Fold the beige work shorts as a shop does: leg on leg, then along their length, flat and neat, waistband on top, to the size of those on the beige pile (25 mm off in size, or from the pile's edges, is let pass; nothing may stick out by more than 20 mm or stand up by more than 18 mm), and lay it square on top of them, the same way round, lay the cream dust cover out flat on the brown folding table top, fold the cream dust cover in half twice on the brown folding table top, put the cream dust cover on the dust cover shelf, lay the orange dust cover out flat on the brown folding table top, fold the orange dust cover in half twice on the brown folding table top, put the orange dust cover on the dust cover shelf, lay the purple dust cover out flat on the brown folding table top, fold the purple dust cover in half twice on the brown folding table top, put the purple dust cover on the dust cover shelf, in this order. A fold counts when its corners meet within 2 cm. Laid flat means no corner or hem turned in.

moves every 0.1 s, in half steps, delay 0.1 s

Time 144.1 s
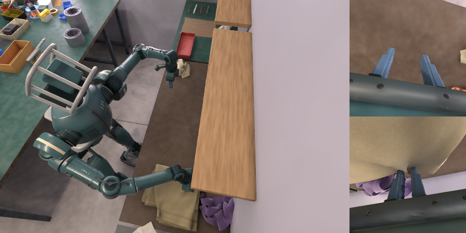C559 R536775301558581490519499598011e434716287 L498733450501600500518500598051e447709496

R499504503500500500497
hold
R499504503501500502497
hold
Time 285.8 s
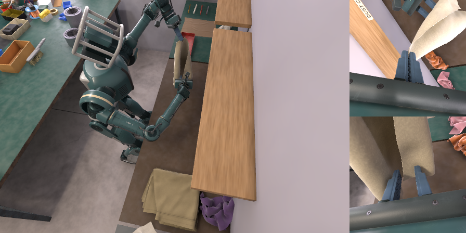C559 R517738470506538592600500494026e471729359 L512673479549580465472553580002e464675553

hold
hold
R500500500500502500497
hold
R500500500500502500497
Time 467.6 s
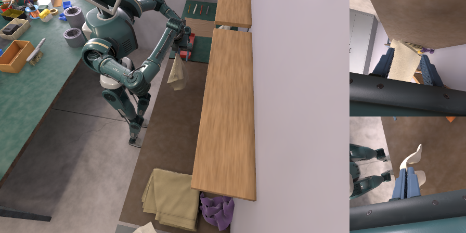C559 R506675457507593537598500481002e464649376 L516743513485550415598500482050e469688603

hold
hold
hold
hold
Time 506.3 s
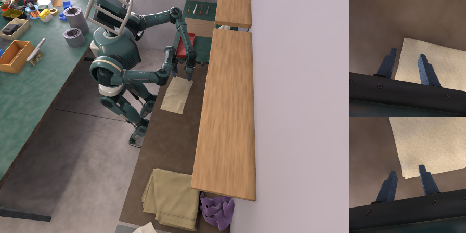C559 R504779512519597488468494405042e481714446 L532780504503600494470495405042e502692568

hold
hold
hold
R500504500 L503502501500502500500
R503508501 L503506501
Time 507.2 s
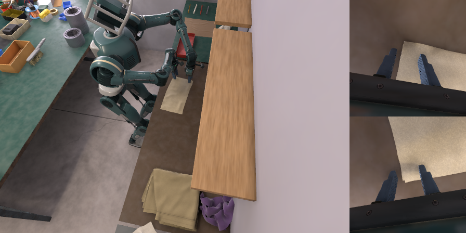C559 R505783513519597488468495405042e481716447 L533783504504600494469495405042e503694567

hold
R500502500
L500500500
hold
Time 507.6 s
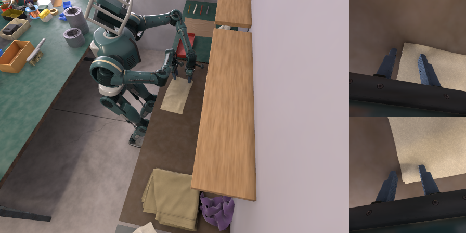C559 R505784513519597488468494405042e481716447 L533784503504600493469495405042e503694567

hold
R500502500 L500502500
R502504499 L500506500
R502504499 L500506500
R502504499 L502506499
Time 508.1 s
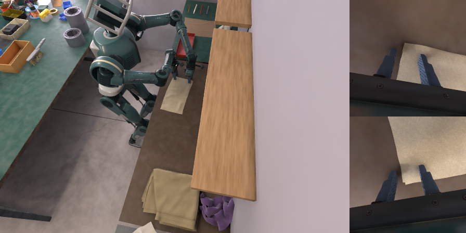C559 R505785512519597488469494405042e480716447 L533785503504600493469495405042e503694567

R500506500 L502506499
R500506500 L500504500
L500504500
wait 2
R499506498501500502495 L500504500498500501495
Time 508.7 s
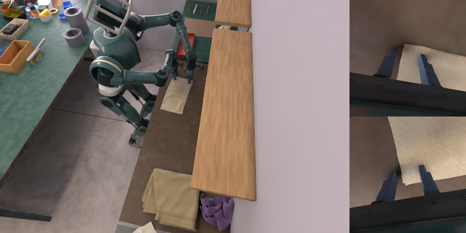C559 R505785512520597488469495405041e480717446 L533785503504600494469495405042e503695567

L499504498
R498504497498500501500
R500504496498500501495 L496504493498502501495
R500504496
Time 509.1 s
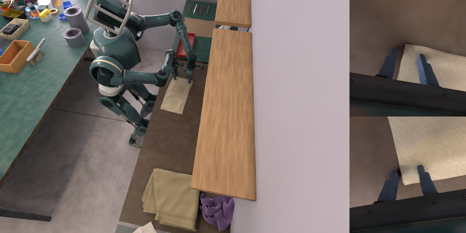C559 R505785512520597489469495405033e481717446 L533785504504600494469495405034e503695567

R499504494498500501495 L498504492498500501495
L498504492
R500506496500500500495 L498504492498500501495
hold
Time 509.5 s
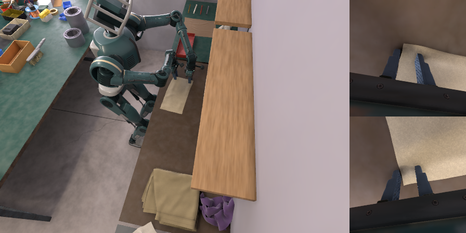C559 R505785512519597488469495405025e481717446 L533786503504600494469495405027e503695566

R500504496500500500495 L497504495498500501495
R500506496 L497504495
R500506496500500500495 L497504495498500501495
L497504495
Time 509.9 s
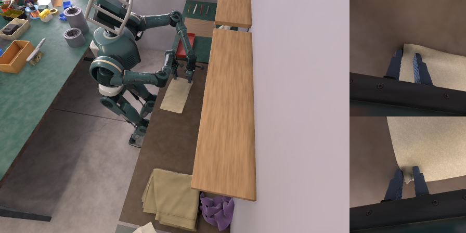C559 R505785511520597488469495405016e481717445 L532786502503600493469495405020e503695566

R500506496501500502495 L498506497500500500495
L497506495
R498504497500502500496 L498506497500500500495
L498506497
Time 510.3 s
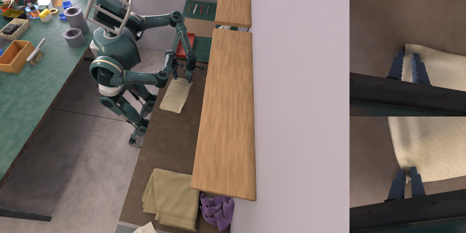C559 R505785511519597488469495405008e481717444 L532786502504600494469495405016e503695565

R500506496500500500497
L500504496
R500506496 L500504496498500501495
L500506496
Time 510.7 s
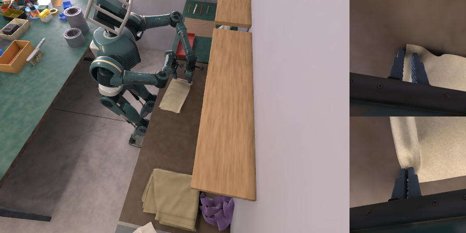C559 R504785510520597489469495405004e481717444 L532785501503600493469495405013e503695565

R500506496498500501497
R499506494 L498506497
L498504497500500500496
R499506494 L498506497
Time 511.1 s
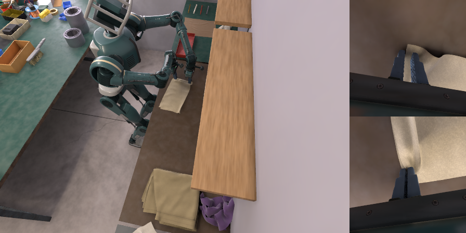C559 R504785510520597488469495405002e481717443 L532785501503600493469494405013e503695565

L500506496500500500505
R499506494501500502505
R499506494 L500506496
R499506494
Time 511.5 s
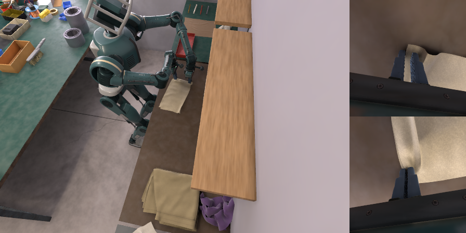C559 R504785509519597489469495405003e481717442 L532785500503600493469495405013e503695564

R497506495 L498504497
R497506495 L498506497
R499506494 L499506494
hold
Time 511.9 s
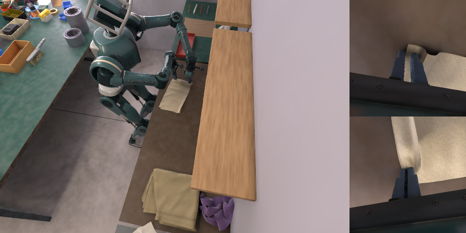C559 R504785509520597489469496405003e481717442 L531785499503600493469495405012e504695564

L499506498500500500505
hold
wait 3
L499506498500500500492
hold
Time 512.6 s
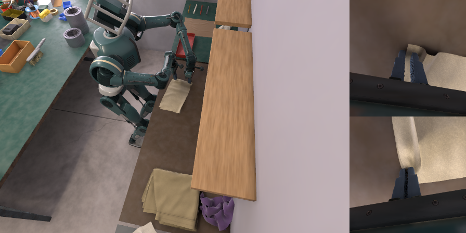C559 R504785509519597489469496405003e481717442 L531785499503600493469495405011e504695564

L499506498500500500496
hold
L499508498500500500497
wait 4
R497498495497500502500 L499502498
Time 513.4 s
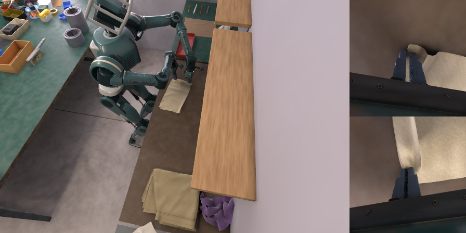C559 R504785509519597489469495405003e481717442 L531785499503600494469495405008e504695564

R495490491 L498494497497500499500
R493478492494500501500 L496484493496500500497
R494470490492502502500 L497476490494500501500
R496466489492500502500 L497470490494500501497
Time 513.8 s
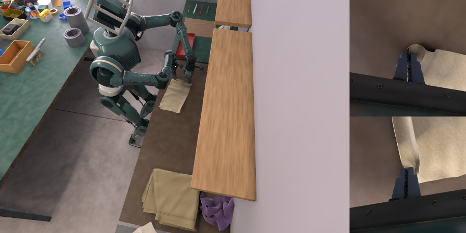C559 R503782507518597485469492405003e482715442 L531782498503600491469493405002e503694565

R496468486493500504500 L496466489492500502500
R495472487495500503500 L495470487495500503500
R497476488494500501500 L496476486495500503500
R497480490 L498482489
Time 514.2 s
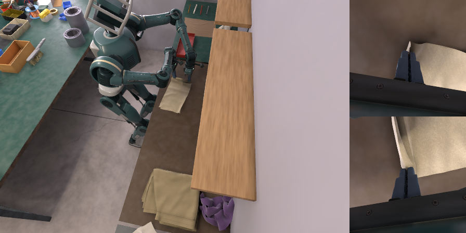C559 R502775504517597481469487406003e483712441 L530776496501599487469488406002e503692567

R497486495498500501500 L500488496
L501492497
L499498498
hold
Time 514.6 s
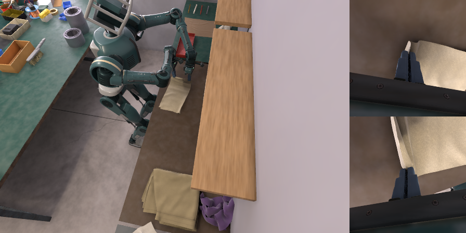C559 R502772503516596479469485406003e484711440 L530773494501599486469487406002e503691567

hold
hold
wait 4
R500488496 L501490497498500501500
R499476491498500501500 L499476494
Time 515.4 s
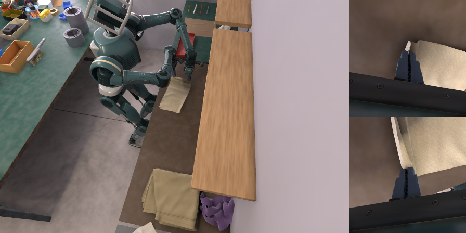C559 R502772503516596479469485406003e484710440 L529773494501599485469486406002e503691567

R494464482 L496462486496498500500e498476501
R489458474497500499500e509474479 L493454476
R490456467496500500500 L491452468497500502500
R488458463 L489456465
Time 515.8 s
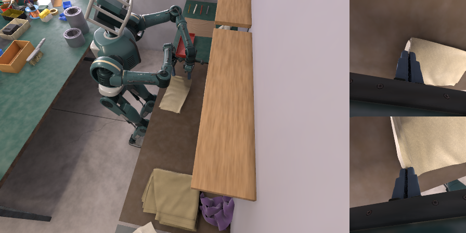C559 R500763498517596478469483406003e485705435 L528763490500598483470484406002e503685566

R486464460503500501500e506472450 L488464463502498499500
R487468457508498498500e505458441 L486468460506498499500
R486472455510498497500e501468437 L486472455508500498500
R486474455511500496500e495484436 L486474455508500498500
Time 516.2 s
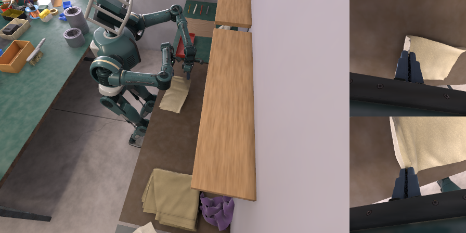C559 R497756488518597482470488405003e486699423 L525756481501599486471487405002e505681558

R486478455512500497500e490494432 L484478452508498498500
R486482455511500498500e488494435 L483482450510498497500
R485488453510500497500 L484488449510500497500
R485494451510500497500 L484494449508500498500
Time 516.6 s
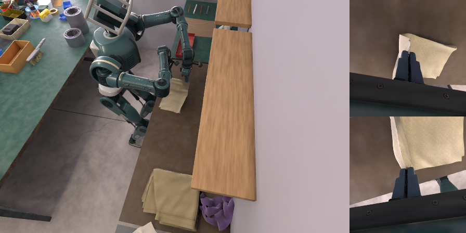C559 R494752478521597491470497405003e484698408 L522752470503600493471494404002e506678545

R486506452508500498500 L485506451
R487520457506498499500 L485520451502500499500
R486532460 L486530455
R487536461503500501500 L488534459
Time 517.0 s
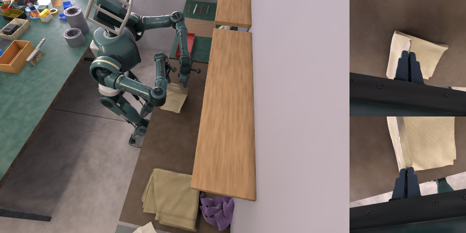C559 R491755468522597496471502404003e479700395 L519755459504600496471497404002e506681534

R488540463504500500500 L488538463502498499500
R488542463503500498500e469532458 L488540463
R488540463503500498500 L487540461
R489538465503500498500 L488538459
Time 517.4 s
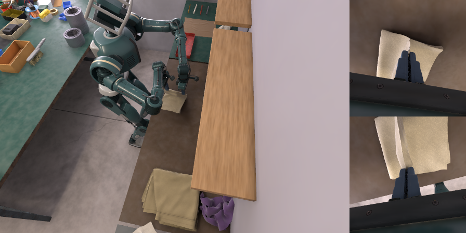C559 R489764460523597499471505404003e472706386 L516764451504600497472498404002e505686524

R490536462 L488536459
R487534461502498499500 L486536460e486520452
R487536461 L488536459
R487536461 L488534459499498498500
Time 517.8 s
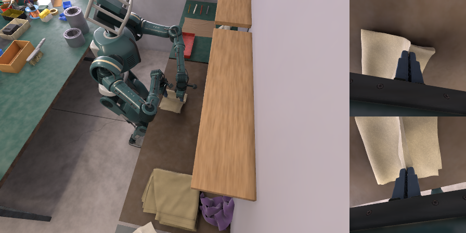C559 R486772452524597500472507404003e465710377 L514772442504600497472498404002e502692514

R489536460501500502500 L489536460
R487534461503500501500 L488536459
R488532463 L489532460
R490526467 L492524466
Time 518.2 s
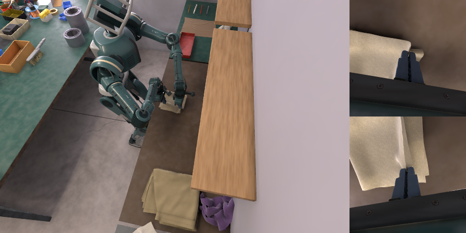C559 R484779443524597501472508404003e456712370 L511780433504600497473498404002e498699505

R492518474500498500500 L494518473
R493512483 L494512482
R496506493 L497506490
R499502498
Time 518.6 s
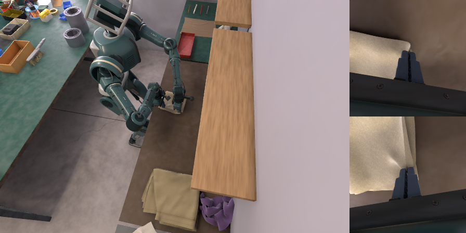C559 R483782439524597502473508404003e452712367 L510782429505600497473498404002e495702500

hold
hold
R496500500 L497502499
R490502503 L494502501
R489502502 L494502501
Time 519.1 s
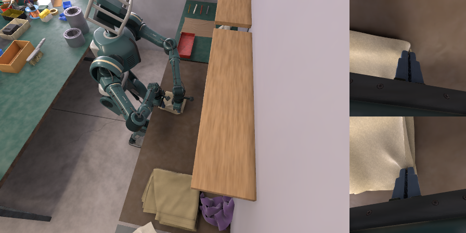C559 R482783439524597502473508404003e452712367 L509782429505600497473498404002e495702500

R492502502 L496502500
R494502501
hold
hold
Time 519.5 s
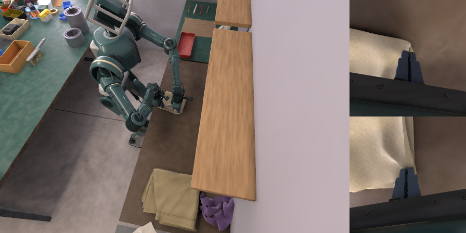C559 R481783440524597502473508404003e452713367 L509782429505600497473498404002e495702501

hold
R498500501501500502525 L500502500500498500520
hold
L500502500
hold
